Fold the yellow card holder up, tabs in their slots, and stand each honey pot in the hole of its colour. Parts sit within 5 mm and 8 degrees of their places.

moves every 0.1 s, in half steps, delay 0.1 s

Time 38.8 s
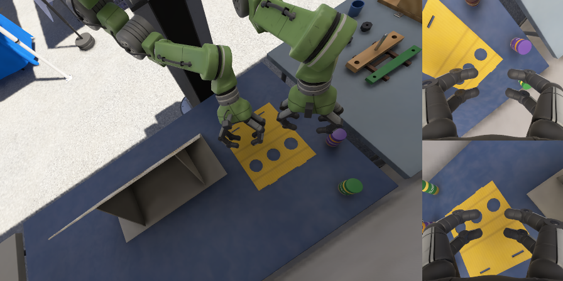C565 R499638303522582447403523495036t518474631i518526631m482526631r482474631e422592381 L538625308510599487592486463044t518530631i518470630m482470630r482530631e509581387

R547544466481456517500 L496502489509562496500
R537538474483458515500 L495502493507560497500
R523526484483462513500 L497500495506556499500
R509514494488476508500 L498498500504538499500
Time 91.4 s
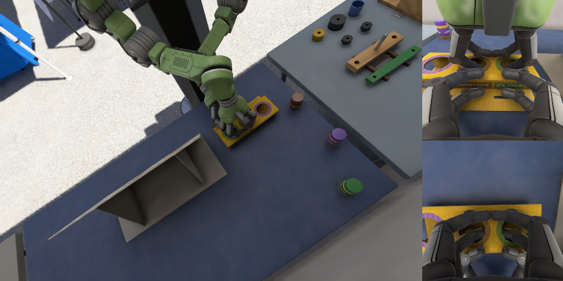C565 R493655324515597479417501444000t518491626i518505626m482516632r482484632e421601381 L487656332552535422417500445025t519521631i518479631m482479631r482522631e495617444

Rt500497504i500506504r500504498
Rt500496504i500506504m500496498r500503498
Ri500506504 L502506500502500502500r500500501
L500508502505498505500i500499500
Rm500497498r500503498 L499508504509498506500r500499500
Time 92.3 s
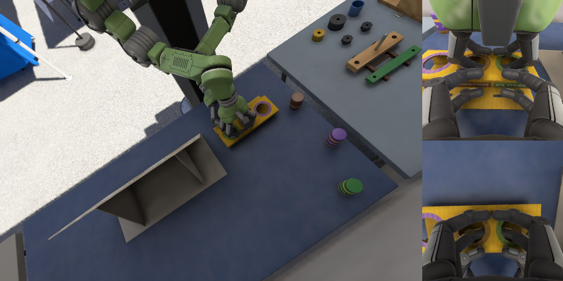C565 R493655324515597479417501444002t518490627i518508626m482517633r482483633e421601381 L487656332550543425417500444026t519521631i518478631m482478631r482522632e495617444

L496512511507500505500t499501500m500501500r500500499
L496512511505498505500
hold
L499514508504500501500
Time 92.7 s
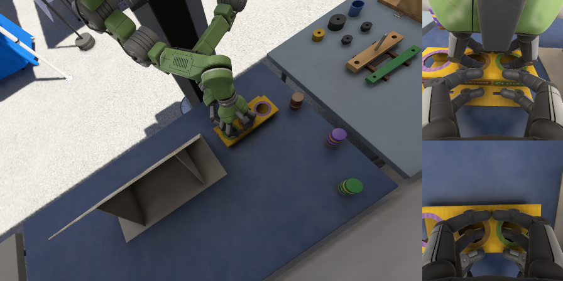C565 R493655324515597479417501444002t518490627i518508626m482517633r482483633e421601381 L486655333549547427417499444027t518521631i518478631m482479631r482521631e495616444

R498506502 Li500501500
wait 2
L501512508
L501510508t500499500
L501508506i500501500
L499506506
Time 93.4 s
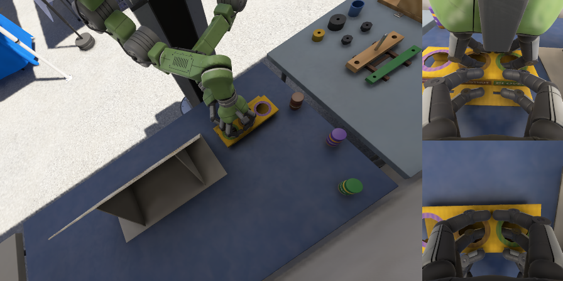C565 R493655324515597479417501444002t518490627i518508626m482517633r482483633e421601382 L486655333549548427417499444027t518522631i518479631m482479631r482521630e495616444

L499504506t501499499
Lt501499499
L502500502
L502498502
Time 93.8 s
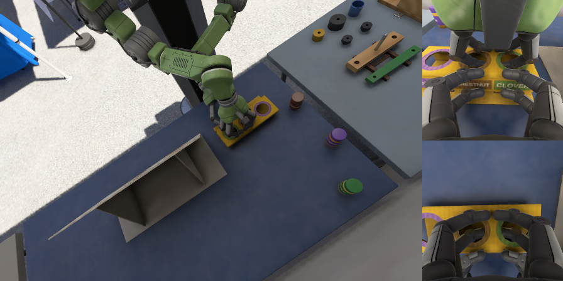C565 R493655324515597479417501444002t518490627i518508626m482517633r482483633e421601381 L486656334549548428417499444025t519521630i518480631m482480630r482521630e495616445

Lt500500501r500499501
hold
L500504500i500499500m500498501
L500506500
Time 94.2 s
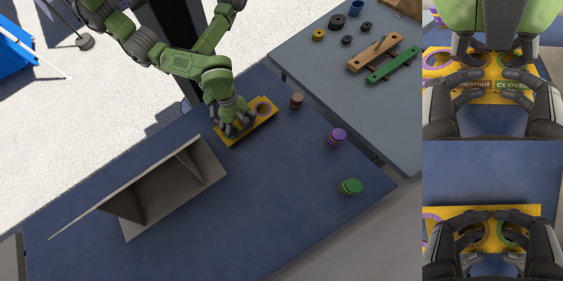C565 R493655324515597479417501444002t518490627i518509627m482517633r482483633e421601381 L486655334549549428417500444025t519521631i518480631m482480630r482521630e495616445

L500508500
L500508502r500500501
hold
L502506502r500501501
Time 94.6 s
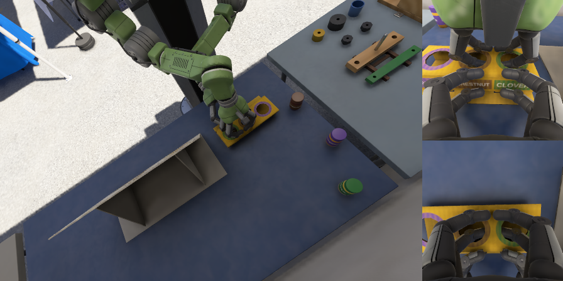C565 R493655324515597479417501444003t518490627i518509627m482517633r482483633e421601381 L486656334549548428417500444026t519521631i518479630m482479631r482520630e495616445

hold
hold
L502506500494500497500
R495504505 L502506498491500492500
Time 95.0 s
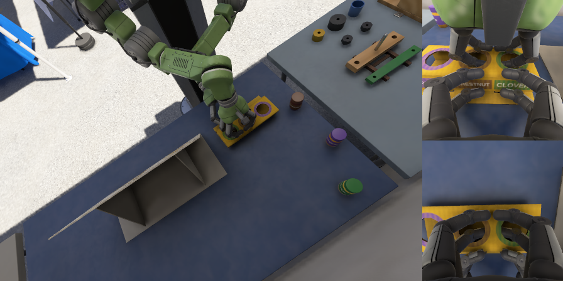C565 R493655324515597479417501444003t518490627i518509627m482517633r482483633e421601381 L486656334549548427417500444025t519521631i518479630m482479631r482521631e495616445

L505506497488500490500m500498501r500501501
R495504505 L505504495485500491500
L507504495485500491500
R495504507 L507504493486500489500r500502503
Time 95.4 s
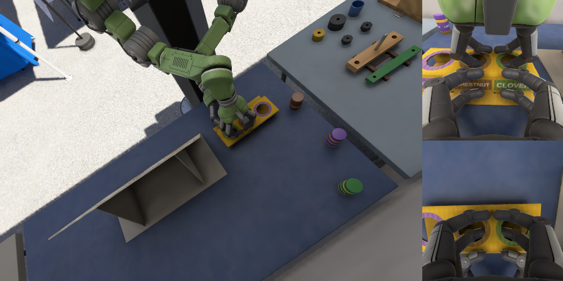C565 R493655324515596479417501444003t518490627i518509627m482518634r482483633e421601382 L486656334552539424417500444026t519521631i518479630m482479629r482521629e495617445

L506504491487500492500m500498503
R492504509 L506502491491500494500
Lm500498504r500502504
R492504509
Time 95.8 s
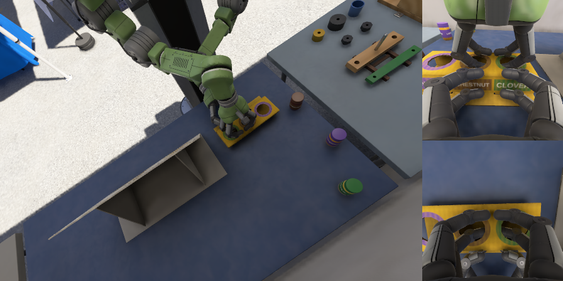C565 R493655324515596479417501444004t518490627i518509627m482518634r482482634e421601381 L486656334553530421417500444026t519521631i518479631m482479629r482520629e495618444

L508502491m500499505r500503505
hold
L507502493r500503505
L502502498m500498505r500503505
L499500504r500503505
L499496504500498500500
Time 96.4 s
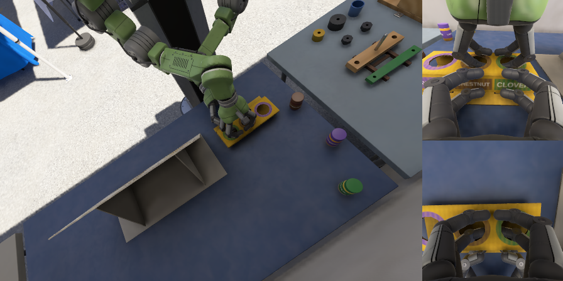C565 R493655324515596479417501444004t518490627i518510627m482518634r482482634e421601381 L486656334553529421417500444026t519521631i518479631m482479630r482521630e495618445

L500492502502500500500m500497503
L503492496
L506494491
L508496489496498499500m500496502r500503502
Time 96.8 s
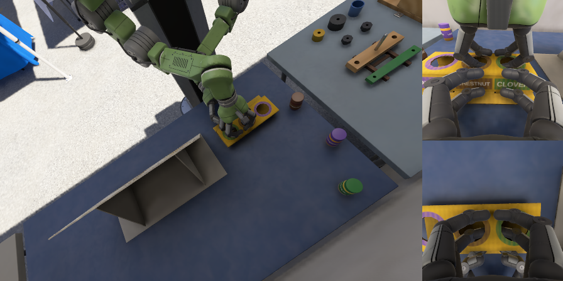C565 R493655324515597479417501444004t518490627i518509627m482518634r482482634e421601382 L486655335553531421417500444026t519521631i518479631m482480632r482521632e496617445

L508496487m500496501r500504501
L509496485496500497500
L511498486495500495500
hold
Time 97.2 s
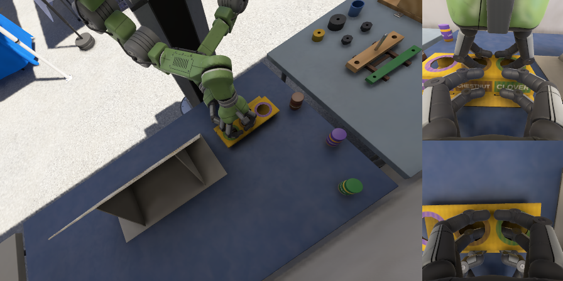C565 R493655323515596479417501444004t518490628i518510627m482518634r482482634e421601381 L486655333553530421417500444026t519521631i518479631m482480630r482520630e495618445

Lm500495504r500505504
Lr500505505
Lr500506505
L506498491m500494505
R493504507 L502498498
R495504505 L497498508496500497500m500493505r500507506
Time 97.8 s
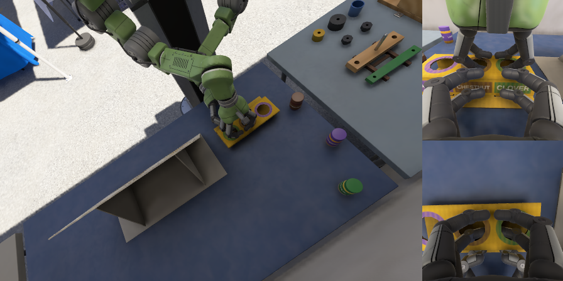C565 R493655323515596479417501444005t519489628i518510627m482518634r482482634e421601381 L487654333554528421417500444026t519521631i518479631m482480629r482520629e495618444

L492500513494500497500
R497504504 L491502515492500497500
L492508511492500497500m500499500r500502501
L495514507m500502499
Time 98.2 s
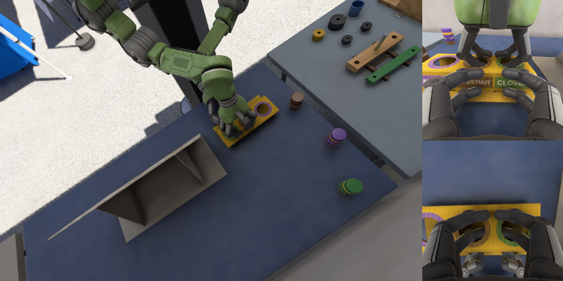C565 R493655323515597479417501444005t518489628i518510627m482517633r482483633e421601381 L485655336554524420417499444026t519521631i518479631m482474634r482526634e496618445

L497518504498500498500m500504498r500499499
L499520504m500505497r500498498
R495506503 L500518502m500505497r500498498
R493506507 Lm500507497r500497498
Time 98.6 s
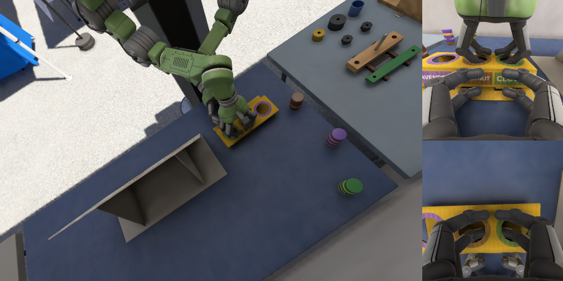C565 R493655324515597479417501444006t518489628i518511628m482517633r482483633e421601381 L484656336555521419417500444026t519521631i518479631m482474633r482525633e495618444

R492506509 L501518504m500508497r500497498
R492506511 Lm500509497r500496498
R490506512 Lm500510496r500495498
R490506512 Lr500494498
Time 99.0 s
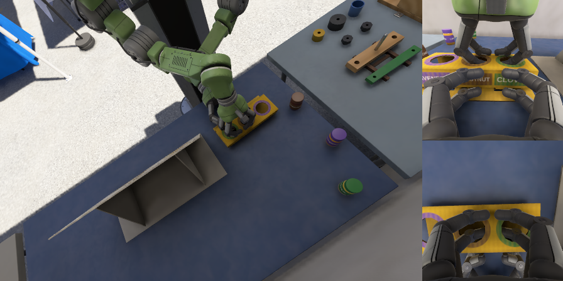C565 R492655325515597479417501444006t518489628i518511628m482517633r482483633e420601382 L485656336555521419417500444026t519521631i518479631m482474632r482525632e495618444

R492506511 Lm500511496r500494497
R492506509e495510503 Lm500510497r500494498e500500500
hold
hold
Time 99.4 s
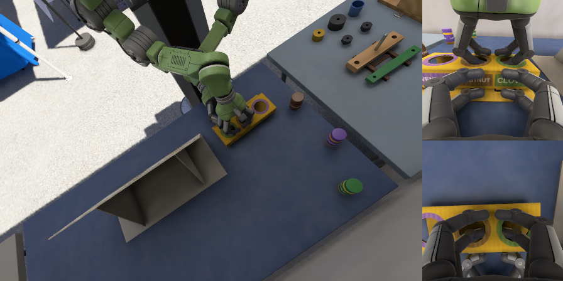C565 R491654326515597479417501444007t518488628i518511628m482518633r482484633e419601383 L484656337555522419417500444024t519520630i518480630m482480629r482521630e495618444

Lt499502501
Li500498502m500505499
L506514499m500504499
R497508504 L502504502502498500500t500502501m500504500r500497500
L497494506500496500500m500503500
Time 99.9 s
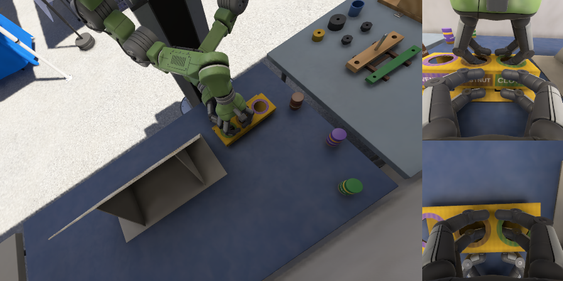C565 R491654326515597479417501444007t518488628i518511628m482518633r482484633e419602383 L484656337555522419417500444025t518521630i518480630m482481629r482521630e495618444

L494492509i500498502r500497501
R497508504500500500500 L492492511496498497500t500499500i500499500m500499500r500498501
L495502507494500497500i500501499m500496501
R497508504500500500500 L497510504496500497500i500501499r500500501
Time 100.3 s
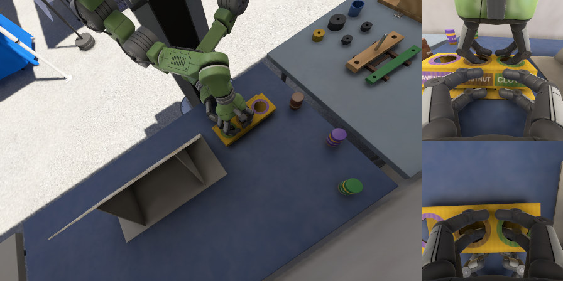C565 R491654326515596479417501444007t518488628i518511628m482518633r482484633e419602383 L483655338556521420418500442028t518522631i518478632m482483629r482518630e495618444

R497508504498500500500 L500516502498500498500m500497501r500502501
L500518500m500498501r500503501
R497508506 Lm500498501
R495510507 Lm500498501r500505502
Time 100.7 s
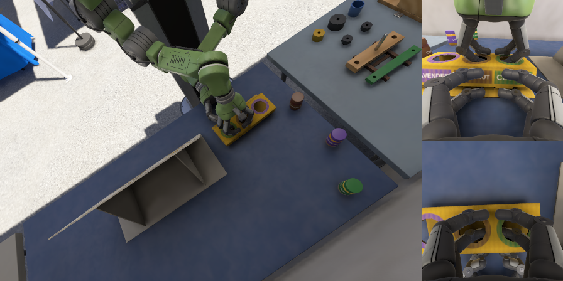C565 R491654326516596477417500444007t518488629i518511628m482517633r482484632e418602383 L482656338556518420418500443026t518521631i518479631m482480630r482516629e494618443

R494510509 Lr500506503
R492510511 Lm500497502r500507503
R492512511 Lr500508503
R492512509 Lr500509503
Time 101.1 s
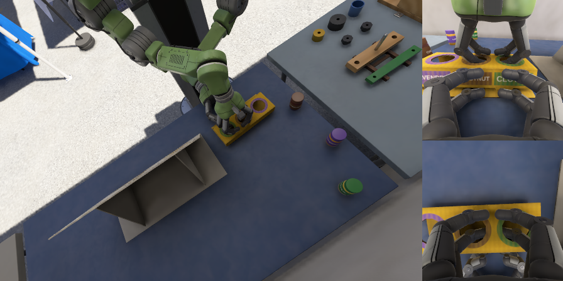C565 R491654327517596477417501444007t518488628i518511628m482518633r482484632e417602384 L482656339556519420418500443026t518521631i518479631m482480629r482517629e494618443

R492512509 Lr500509503
Lm500496503r500510504
hold
Lm500495504r500509504
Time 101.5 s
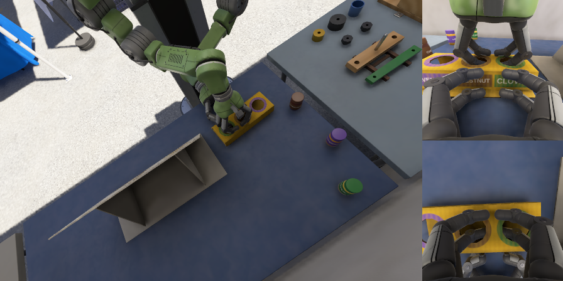C565 R490655328517596477417501444006t518489628i518511628m482518633r482484632e416603385 L482656339556519420418500443026t518521631i518479631m482481630r482519630e494618443

hold
Lm500495503r500509503
Lm500494503
R497510504 Lr500508503
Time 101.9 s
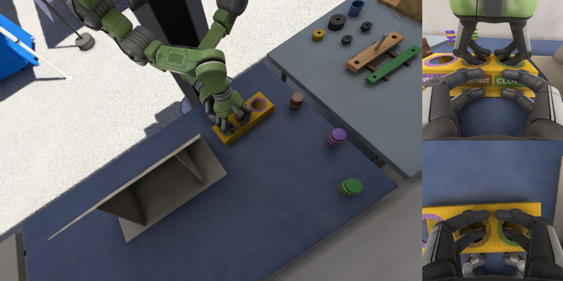C565 R490655328517596477417501444006t518489628i518511628m482518633r482484632e416603385 L482656339556519420418500443026t518521631i518479631m482480630r482521630e494618443

L506514499
L506506501m500494503
L504496501500498500500r500506503
L504490499496498497500
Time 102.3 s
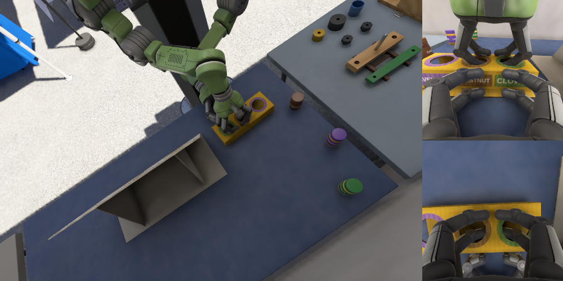C565 R490655328517596477417501444006t518489628i518511628m482518633r482484632e416603385 L482656339556519420418500443026t518521631i518479631m482479631r482523631e495618443

L505486497
L505490495r500501502
L505496493m500499500r500499501
R495512507 L505500493r500498501
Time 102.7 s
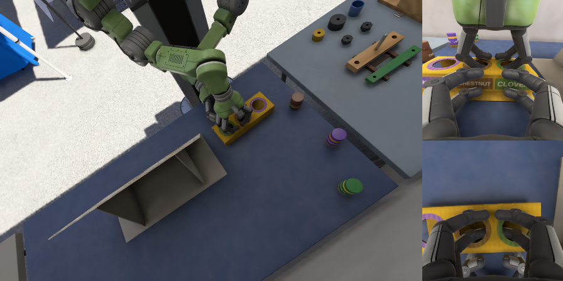C565 R490655328516596477417501444006t518489628i518511628m482518633r482484632e416602385 L482654338557518420418500442026t518521631i518479631m482475632r482526632e495618444

L505502493m500501500r500497500
L507502493r500497500
R493510507 L507502493m500503499r500496500
L505502493502500500500m500503499r500496500
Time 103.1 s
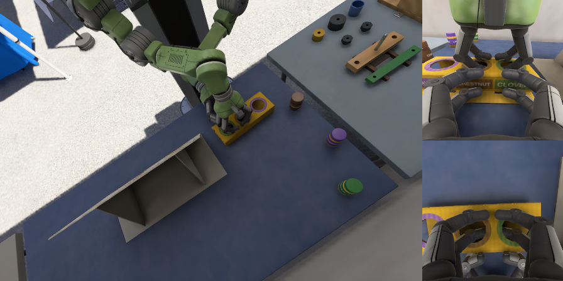C565 R490655328517596477417501444006t518489628i518511628m482518633r482484632e416602385 L483655337557518420418500442026t518521631i518479631m482476632r482524632e495618443

L505502495502500502500r500496500
Lm500503500r500497500
Lm500502500
Lr500498500
Lt501501500
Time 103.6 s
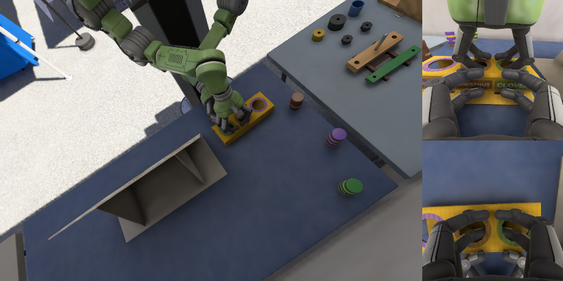C565 R490655328517596477417501444006t518489628i518511628m482518633r482484632e416602385 L483655337556519420418499442025t518520630i518479630m482479631r482521631e495618443

L503500496504498501500m500501500
L503500496511500506500
L502498498516500511500
R495510507 L502496500520500514500t499500500
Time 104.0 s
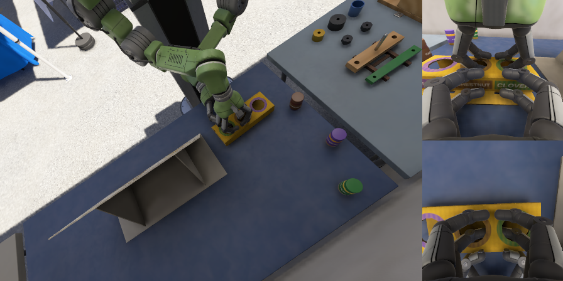C565 R490655328517596477417501444006t518489628i518511628m482518633r482484633e416603385 L484655337556523421418500442026t519521630i518479630m482479630r482520630e495618444

L502498500518500513500r500501501
hold
L502502498504500503500
L502506498m500499501r500502501
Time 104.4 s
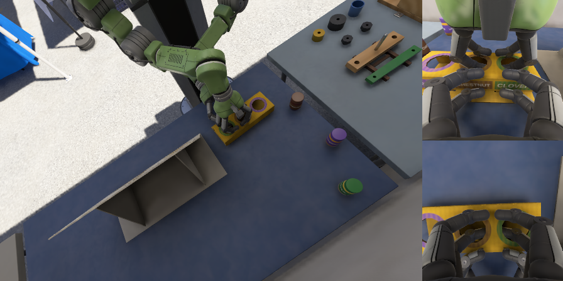C565 R490655328517596477417501444006t518489628i518511628m482518633r482484633e416602385 L483655337554536424418500442026t518521630i518479630m482480630r482519630e495617445

L503508496498500500500i500499501
Ri500500503 L503508496495500495500
L505508497491500492500r500503502
L505508495489500492500t501499501r500503502
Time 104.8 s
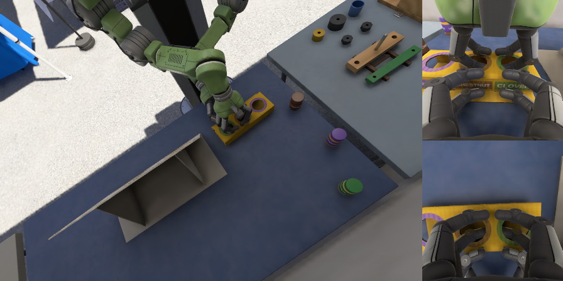C565 R490655328517596476417501444006t518489628i518511628m482518634r482483633e416603385 L483656337554535423418500442026t518521630i518479630m482480630r482519630e495617444

L505506495491500492500
L505506495495500495500m500499502r500504503
hold
Li500499500m500498503
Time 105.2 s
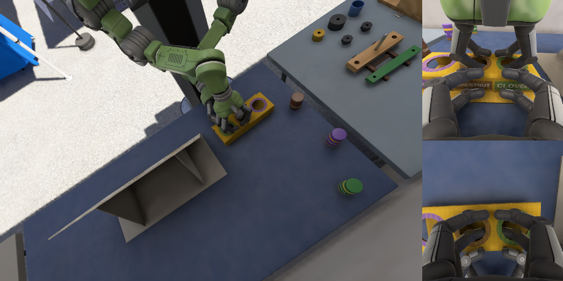C565 R490655328517596476417501444006t518488628i518510628m482518634r482483633e416603385 L483656337556528422418500442025t519520631i518479631m482480629r482519629e495618444

L505504495t500501500r500505503
Rt500498502m500496496r500503497 L505504495500500502500r500505504
R497506504t500493503i500507503m500501496r500498497 L503504496502500502500
R497504504t500486503i500515503m500507496r500491497 L502504498504500503500m500497504r500506504
R498502502t500484503i500519503m500510497r500489498 L502506498505500505500r500506504
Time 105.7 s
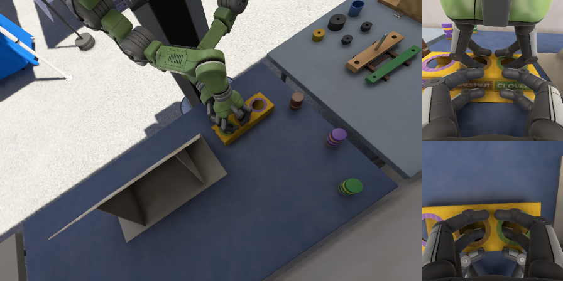C565 R490655328517596476417501444006t518488628i518510628m482518634r482483633e416603385 L483656337555528422418500442026t519521631i518479631m482480629r482520629e495617444

R498500500t500484503i500519503m500509497r500489499 L502506500505500505500t499500500r500506504
Rt500487502i500516502m500507497r500491499
R498502502t500491502i500512501m500507498r500492499 Lr500506503
R500498500t500494503i500501500m500501499r500499499
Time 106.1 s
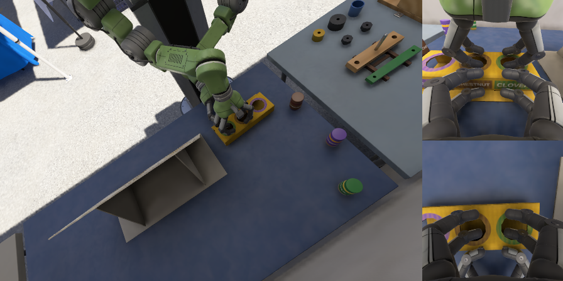C565 R490654328516596477417501444041t518471630i518528630m482527630r482473630e416602385 L483656337554533423418500443026t518521631i518479631m482480631r482521631e495617444

R502494498t500503502i500490498m500492498r500508498 L502506498502500500500
R503488496t500510499i500480494m500483495r500517495 L502506498504500503500m500496502r500505502
R503482496t500516496i500477491m500479492r500521492 L502504500507500505500
R502476498t500499499i500506502m500506503r500494503 L502502502509500506500i500500499
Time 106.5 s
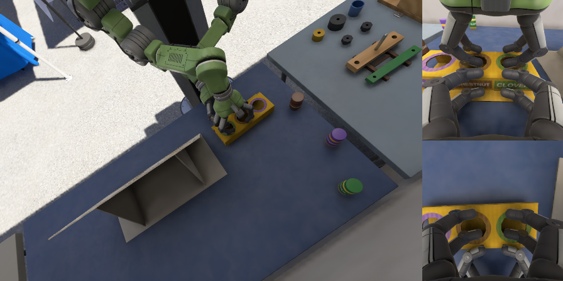C565 R490653328516596478417500444037t519471632i518523628m482523628r482477628e417602385 L483656337554534423418500443026t518521631i518478631m482479631r482522631e495617444

R500474500t500495500i500513505 L502500502509500506500m500497501
R500478500 L502496502i500501500r500502501
R500482500 L500494502m500500499r500501500
Lm500502499r500498499
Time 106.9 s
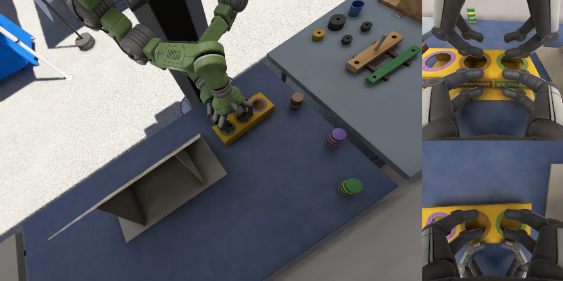C565 R490648327516596478417500444039t518472631i518527630m482527630r482474630e418600384 L483656338552540425418500443026t518521631i518479630m482476633r482525633e496616445

Rr500499500 Lm500503498r500496498
Lr500496498
hold
R496492501 L499498506i500499500
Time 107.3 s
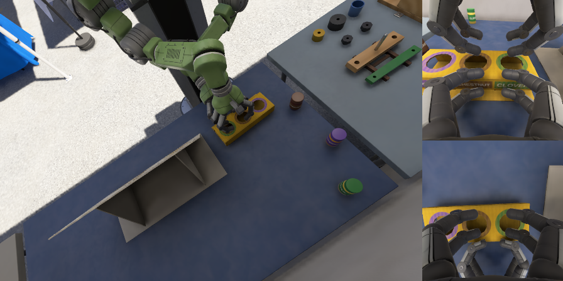C565 R490647327516596478417500444042t518471631i518529630m482529631r482471631e418600384 L483655337552540425418500443026t518521631i518479631m482478631r482523631e496616445

R487478502498504500500 L499492516
R477462502496506499500 L501486529
R467448502494506497500 L501482539t500501500
R455442504491510496500 L507476542500498502500
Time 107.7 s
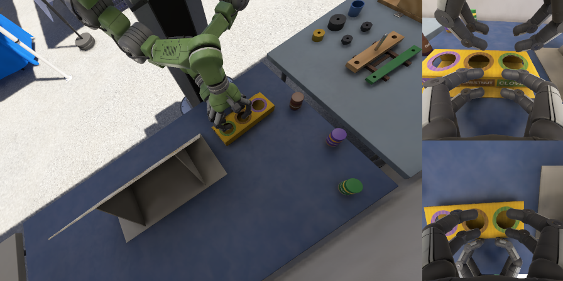C565 R488642327515596476416500446042t518471631i518529630m482529631r482471631e416598385 L483654341552541425418500443026t518521631i518479631m482479631r482522631e497616447

R441450512487516496500 L519472540497496508500
R434464516484520497500 L534470537491490517500
R431476520482522497500 L545466533484480532500
R429486520481522494500 L550466529480470545500
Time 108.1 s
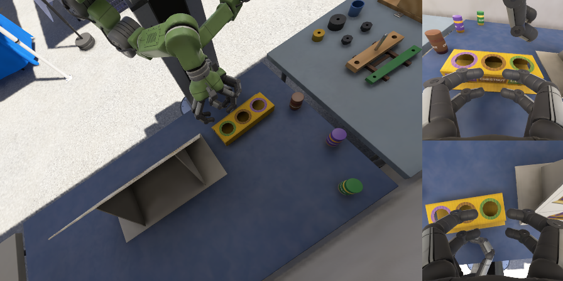C565 R477632328516593468412499453042t518471631i518529630m482529631r482471631e406596392 L486649348552542425419495441027t518522631i518478631m482479631r482521631e504613454

R426492515481522494500 L552464526476466551500
R424496504483522495500 L553462520474464554500t500504500i500496500m500495500r500504500
R424502492483522495500 L555462510471460556500t500510500i500490500m500490500r500510500
R426508482482522497500e469498525 L555464498469456557500t500512503i500487504m500487504r500513504e476506522
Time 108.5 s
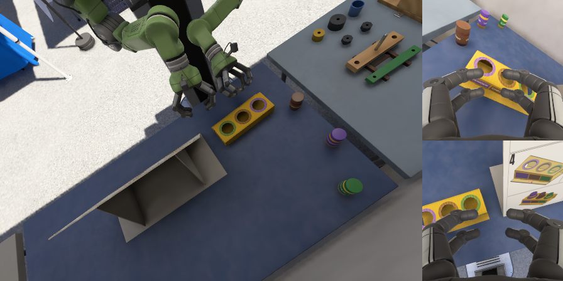C565 R460629331513586451404498471042t518471631i518529630m482529631r482471631e390596403 L499641355552549430447455428029t518523631i518478631m482478631r482522631e507610464

R427512476484520497500 L552464483469454559500
R430514473485518495500 L550464471466452561500
R434514472485518495500 L546464462464448563500t500502501
R445510476486516497500 L542466457464446565500
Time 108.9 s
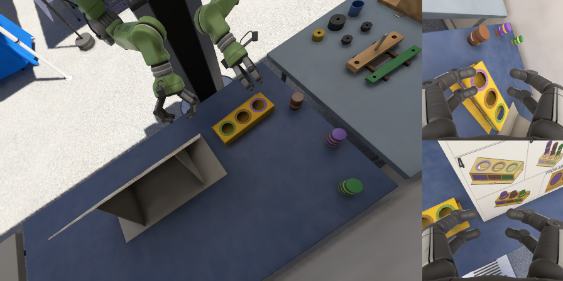C565 R445630327509580441401499484042t518471631i518529630m482529631r482471631e382597413 L509634353551556435492428432052t518534634i518466634m482466634r482534634e500611465

R462506485490510498500 L543468455463442566500
R477504492494506499500 L543472455463440566500
L543474453461438566500
L544476451461434568500
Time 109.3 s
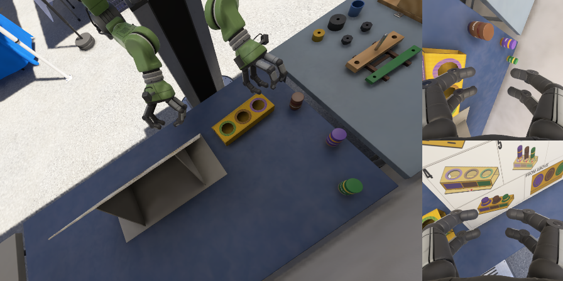C565 R435632322505575434400500494042t518471631i518529630m482529631r482471631e381597421 L519627344548563439554424464054t518535634i518465635m482466635r482535635e493612452

L542480449461432568500
R500500500 L542486449459430568500
Re506554489 L540490448459430568500
Re506554489 L540494448459428568500
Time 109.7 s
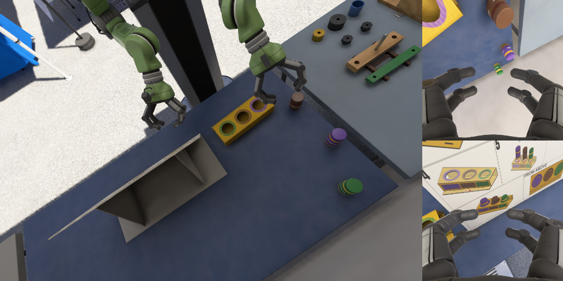C565 R434632322504574433400500494042t518471631i518529630m482529631r482471631e381597421 L529623331543570442591467527054t518535634i518465635m482466635r482535635e493611436

L540498446459428566500
L538500446459428566500
L536502446459426566500
L536504446461428566500
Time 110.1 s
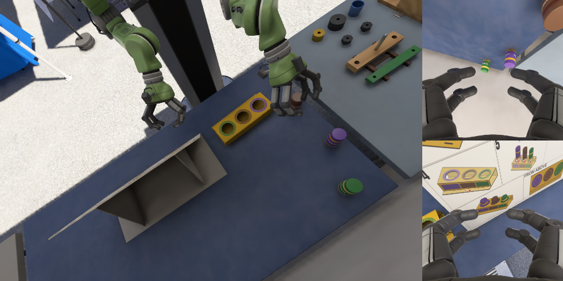C565 R434632322504574433400500495042t518471631i518529630m482529631r482471631e381597421 L538622319537573443563525573054t518535634i518465635m482466635r482535635e497608423

L536506446462428564500
L536506446462428562500
L534508445463432560500
L534508447463434560500
